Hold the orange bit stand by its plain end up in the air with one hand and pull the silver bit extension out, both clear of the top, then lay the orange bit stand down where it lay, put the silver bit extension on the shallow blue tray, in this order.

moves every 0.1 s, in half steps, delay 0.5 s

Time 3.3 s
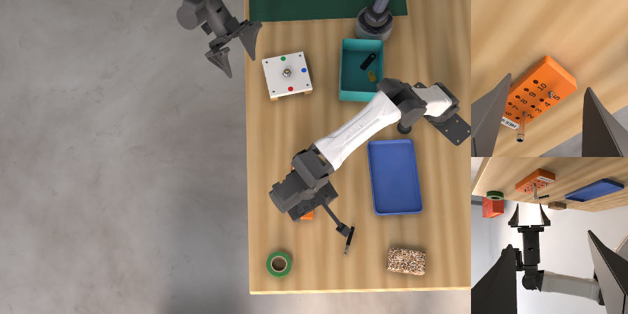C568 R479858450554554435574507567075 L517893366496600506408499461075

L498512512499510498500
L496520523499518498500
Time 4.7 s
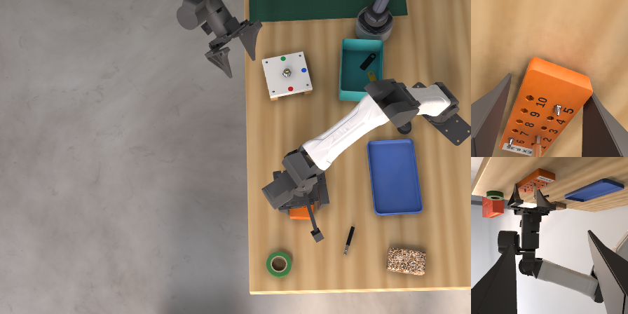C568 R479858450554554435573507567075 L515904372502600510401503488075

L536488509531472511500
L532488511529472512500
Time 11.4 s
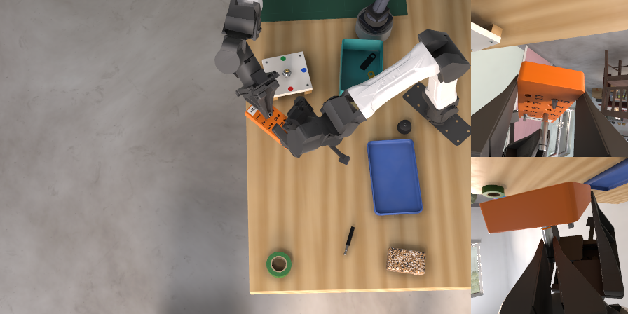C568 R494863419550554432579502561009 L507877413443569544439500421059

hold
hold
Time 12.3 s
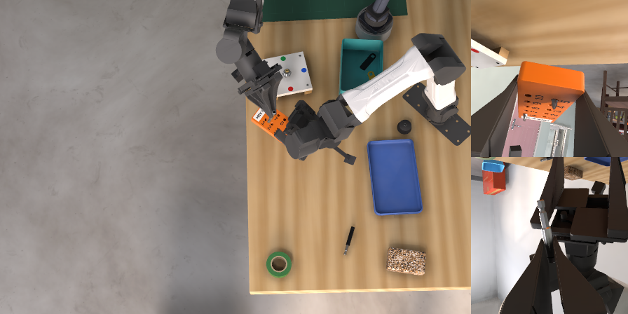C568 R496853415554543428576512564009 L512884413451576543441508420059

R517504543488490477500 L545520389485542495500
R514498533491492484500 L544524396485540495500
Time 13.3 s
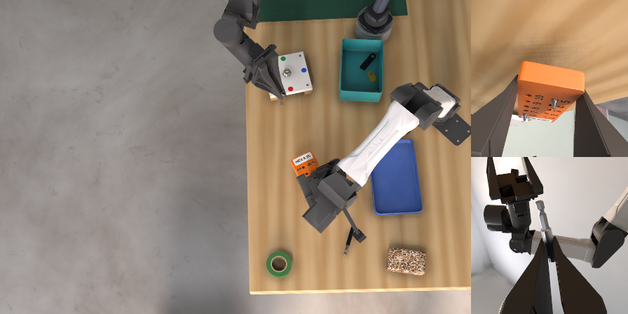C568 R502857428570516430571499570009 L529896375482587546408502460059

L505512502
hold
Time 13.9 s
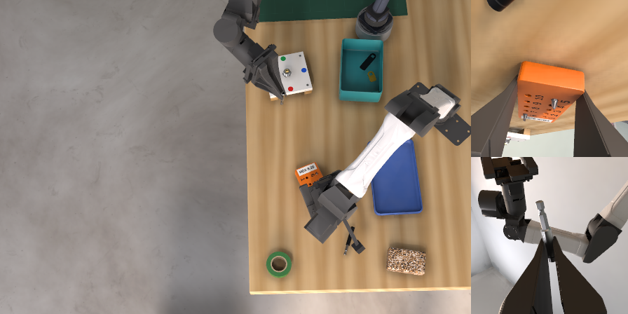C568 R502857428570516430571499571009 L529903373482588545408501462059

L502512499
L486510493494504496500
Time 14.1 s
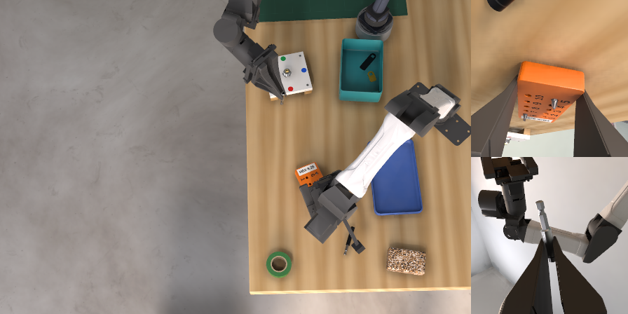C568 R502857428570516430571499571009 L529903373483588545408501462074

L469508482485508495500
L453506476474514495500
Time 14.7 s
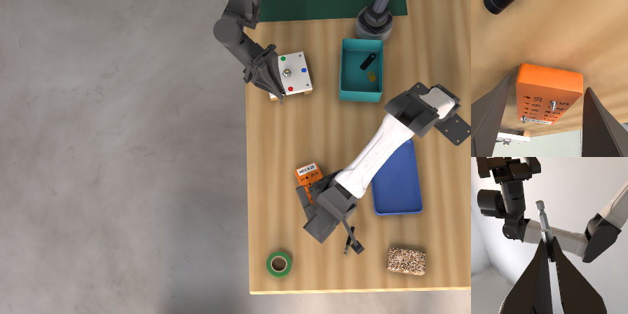C568 R502857428570516430571499571009 L527904372485589542407501464075

L458506491472516496500
L467504492479512496500
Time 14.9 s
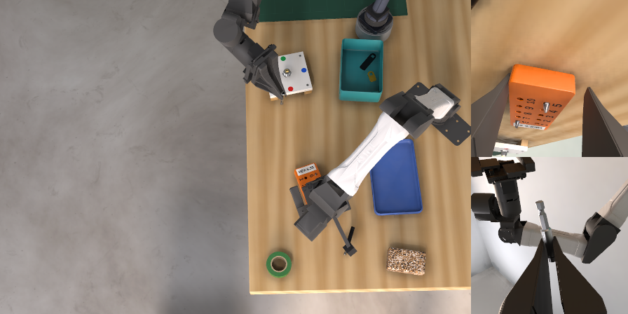C568 R502857428570516430571499571009 L523904370489593534405500469075

L476498495484510498500
L487480499491506499500
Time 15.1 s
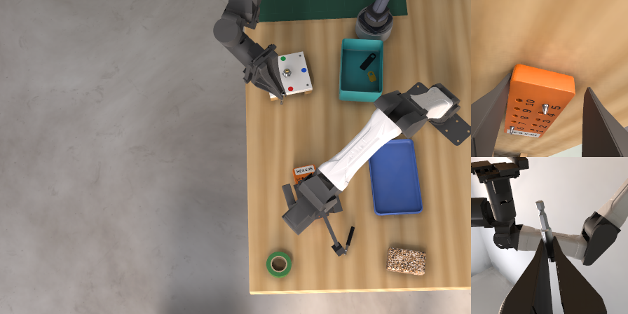C568 R502857428570516430571499571009 L518904368494597525403500476075

L496460502498502501500
L499440513504492509500
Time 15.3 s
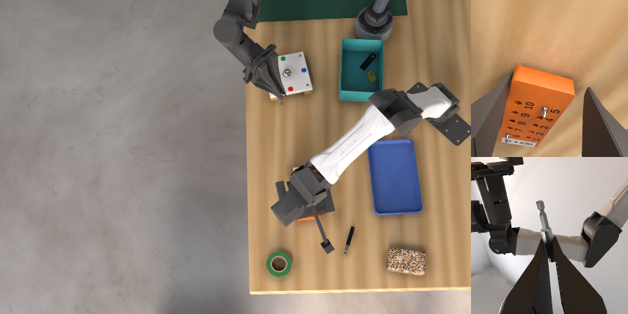C568 R502857428570516430571499571009 L515904368496599516402499482075

L497428529508482520495
L494428548518468534500
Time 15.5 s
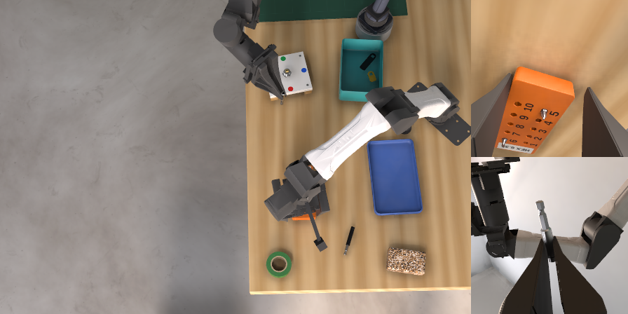C568 R502857428570516430571499571009 L513903367498599511401500484075

L493436568526458543496
L493444578534454547500
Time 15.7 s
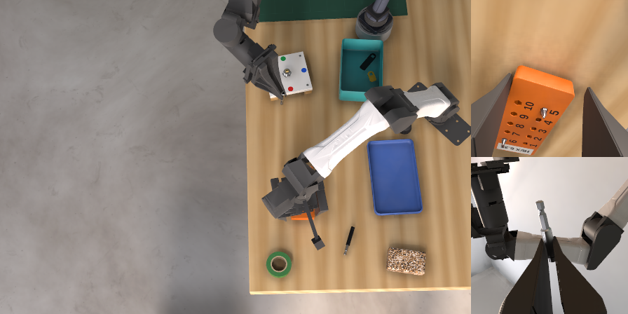C568 R502857428570516430571499571009 L514901367499599511401501485075

L494448580538456547497
L494448582544460545500
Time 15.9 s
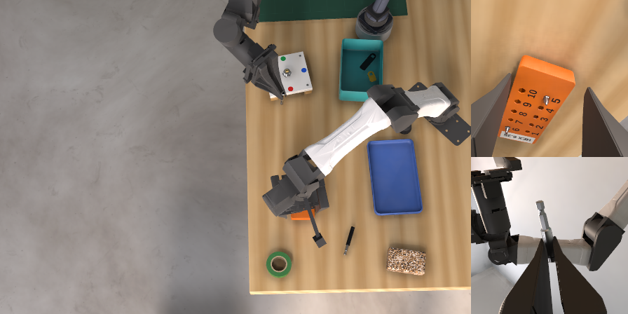C568 R502857428570516430571499571009 L513896369494599513402497480070

L497448588550466542496
L498446591555474540500
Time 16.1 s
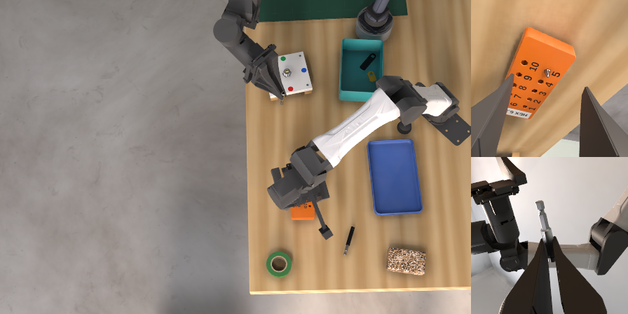C568 R502857428570516430571499571009 L512891376479596519407486467066

L498444596558480537495
L499442598561490533500
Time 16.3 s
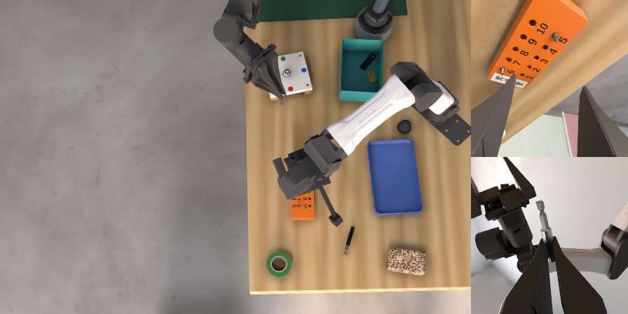C568 R502857428570516430571499571009 L511886383461589526415477452063

L499440598562498531497
L503444592558506526500
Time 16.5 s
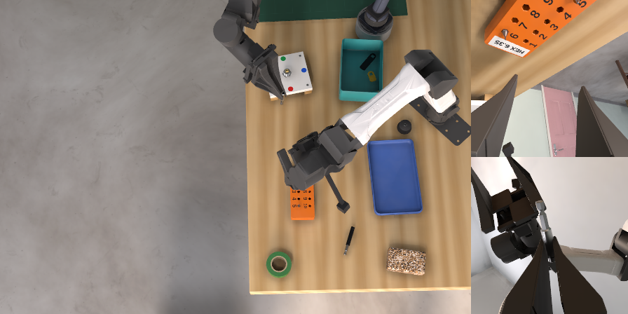C568 R502857428570516430571499571009 L510882391446577534425475439059

L503450583551510520500
L504462569540512514500
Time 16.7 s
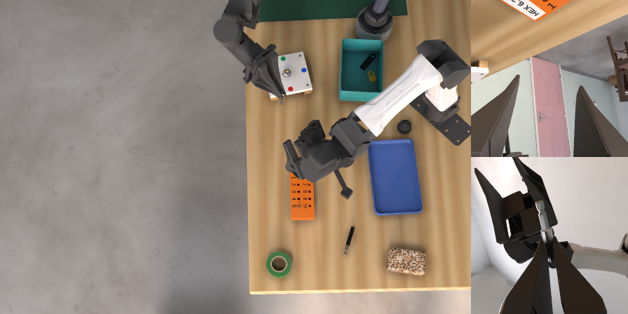C568 R502857428570516430571499571009 L510877400435563543433478430054

L506472552528512510500
L506482532515508505500
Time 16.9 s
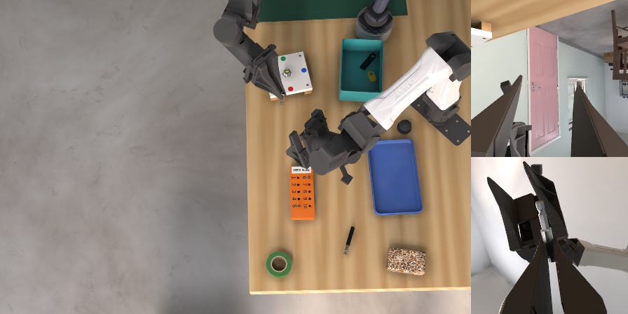C568 R502857428570516430571499571009 L509872409429546553435486425051

hold
hold
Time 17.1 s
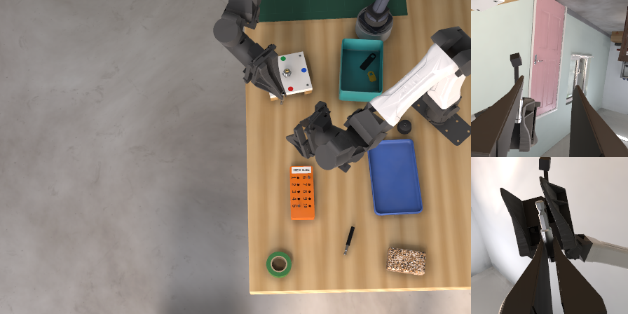C568 R502857428570516430571499571009 L509867416427531561435494425051

hold
L490496523500502504488
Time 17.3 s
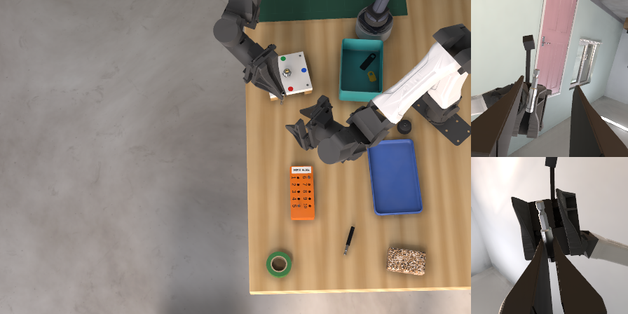C568 R502857428570516430571499571009 L509865421428523566432499426051

L478496537498502505480
L472498542
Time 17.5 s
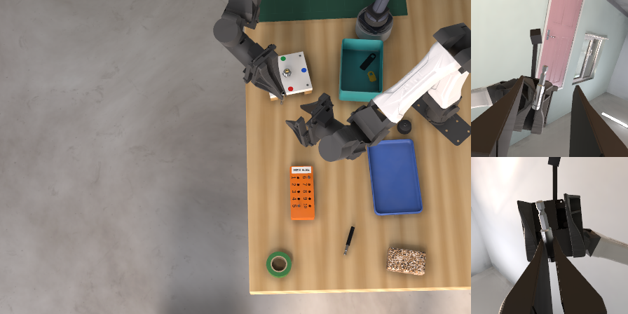C568 R502857428570516430571499571009 L509864422429521567432501427051

L470500534496500502497
L476504525
L482510520
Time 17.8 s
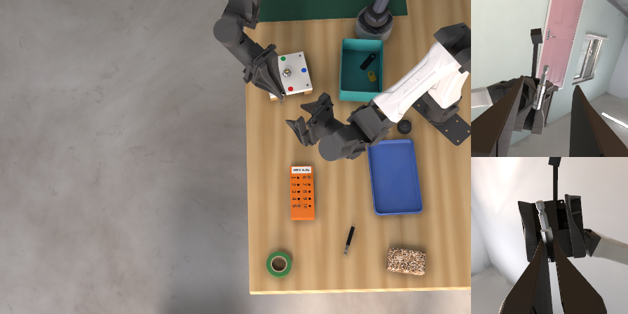C568 R502857428570516430571499571009 L509864422429521567432501427050

L489514511
hold
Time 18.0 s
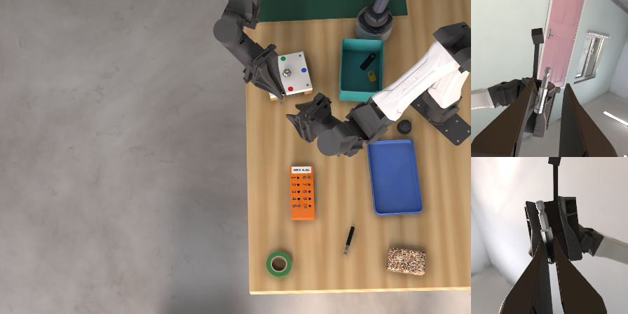C568 R502857428570516430571499571009 L506864426429520568431499428031

hold
hold
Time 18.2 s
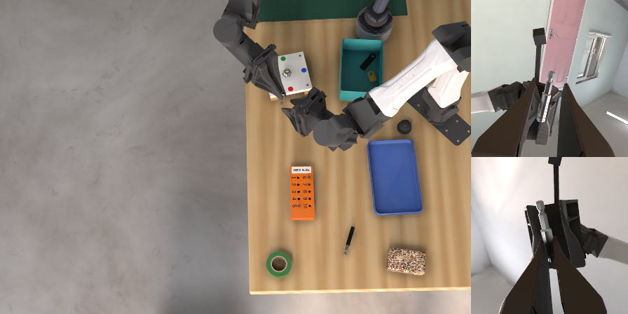C568 R502857428570516430571499571009 L504864429429521567431497428028

L499512503502498495472
hold
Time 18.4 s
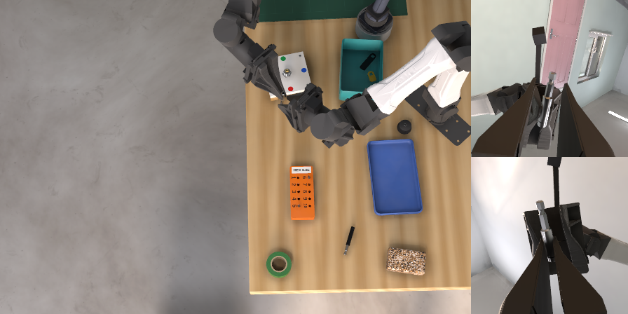C568 R502857428570516430571499571009 L502863430429520567431496428028

hold
L501512502
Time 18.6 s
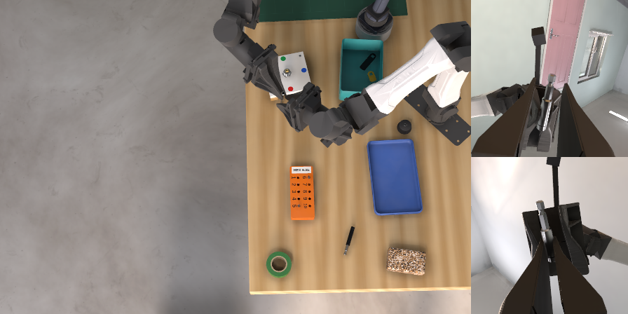C568 R502857428570516430571499571009 L502864430429520567431496428028

hold
hold
hold
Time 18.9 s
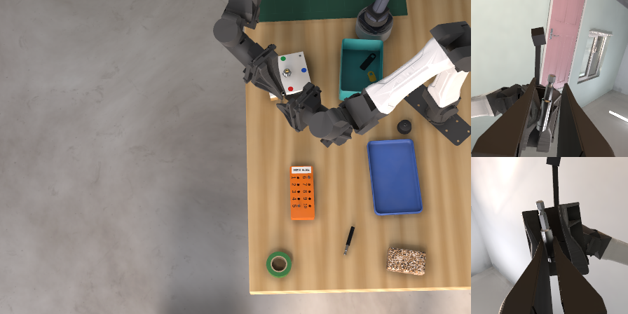C568 R502857428570516430571499571009 L502864430429520567431496428028

hold
R502488506496500500523
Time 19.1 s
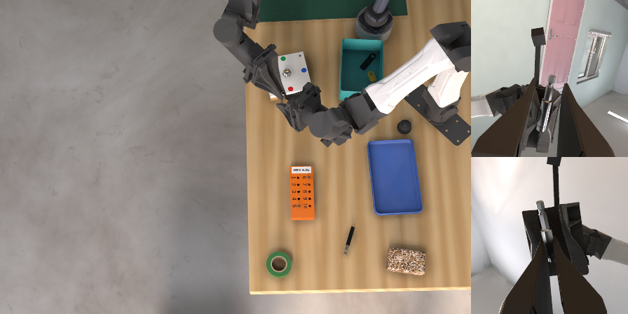C568 R502857428570516430571499571009 L502864430429521567431496428028

hold
hold
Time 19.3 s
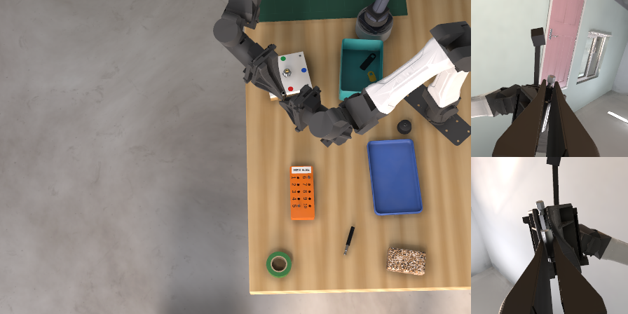C568 R502857428570516430571499571009 L502864430428521567431497427006

R502488504496498502500
R500488506 L503510501
R489484515 L519506488503498497500
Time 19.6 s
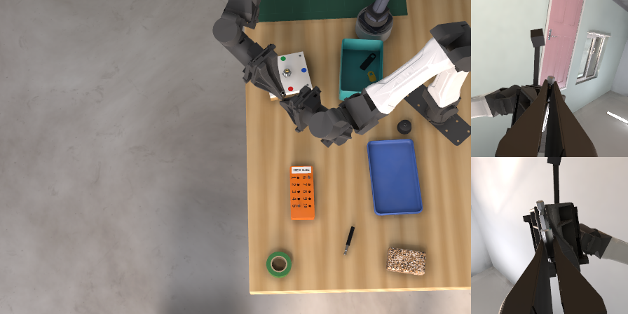C568 R502857428570516430571499571009 L502864430428521567431497427006

R475480528498500501524 L539506473505494491500
R457476543 L560510463512478476500
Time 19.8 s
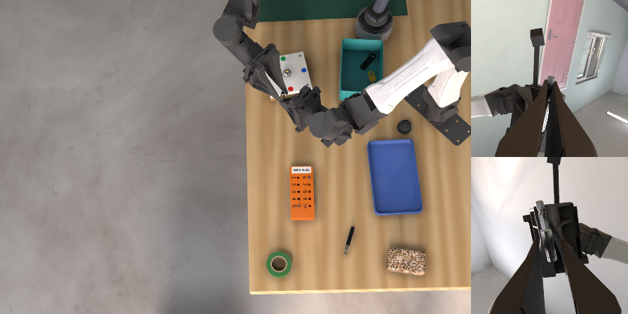C568 R502857428570515430571499570032 L502864430428521567431497427006

R451476550496498502535 L571510458518462460500
R448474553496498502500 L575516461525450449500
R451474550496498502506 L576524463528442441500
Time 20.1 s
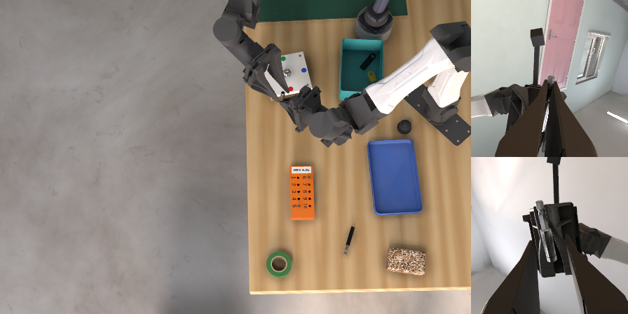C568 R502857429570515430571499571032 L502864430428521566432497427006

R459472543 L576530465529438439500
R472474531 L576530463530436440500
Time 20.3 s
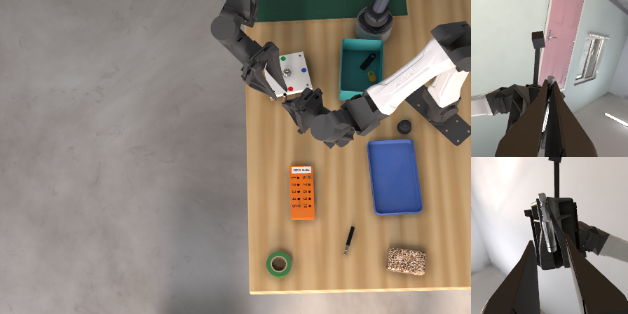C568 R499856431570516430571499570045 L506866427427523565434502425006

R486476519 L577528462531434442500
L579528461531432442500
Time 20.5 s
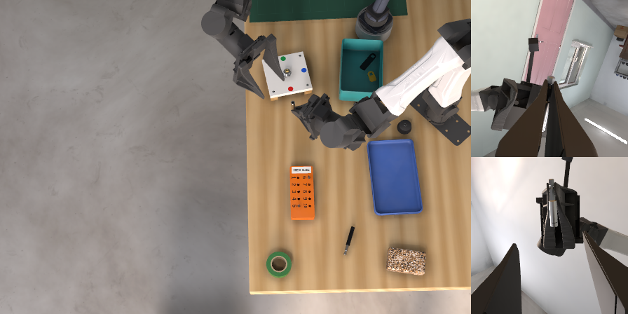C568 R494855436570516430571499570069 L512867423423530556446516417006

L580528463531434444500
L579528461529432445500
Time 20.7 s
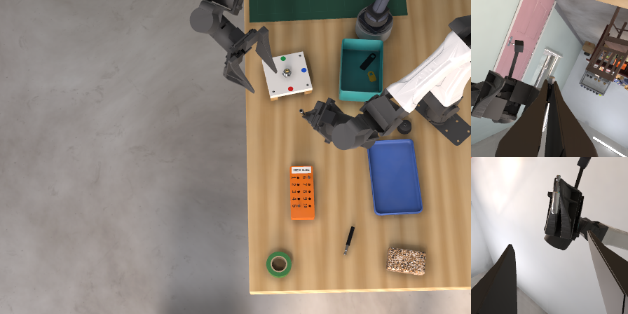C568 R489855440570516430571498570075 L519869419420540544467532411006

L580524457528430446500
L578522458524430447500
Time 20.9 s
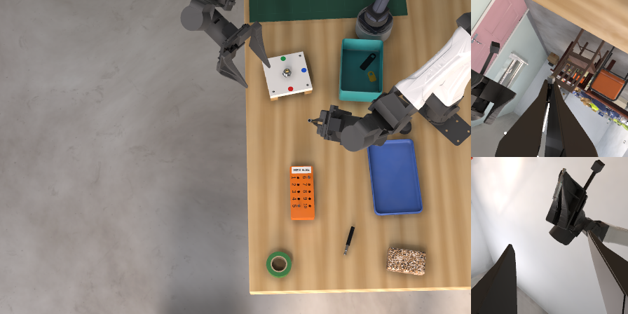C568 R487855443570516430571498571075 L526872416421552532493545411006

L580526457524430447500
L580530459523430445500
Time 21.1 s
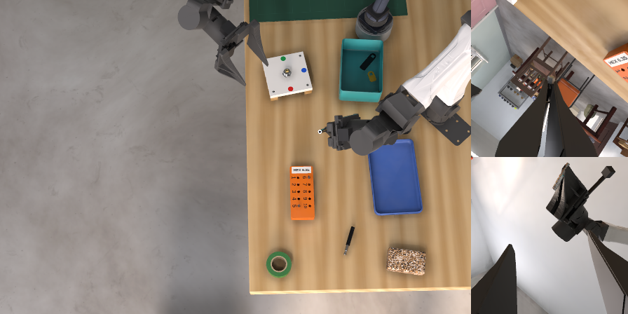C568 R487855443570516430571498570075 L533875413426564522521552417006

L585530459522428443500
L586528461521430444500
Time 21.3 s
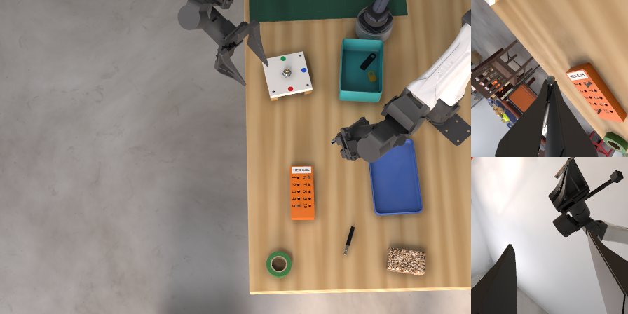C568 R487855443570516430571498570075 L541879409436576514548554431006

L580524463516436450500
L572520469512442456500
